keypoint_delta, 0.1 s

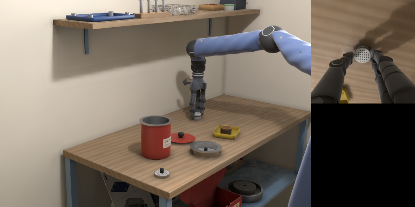R 226 654 2188, 0 100 -2, 57 2 82, 50, tips 0 -40 189, 15 31 191, -15 34 192. Base. Camera 708, 0 27 96, 100 -1 0

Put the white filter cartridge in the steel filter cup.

R500500500498499497503499504t500495500i500500500m500500500 B500500500
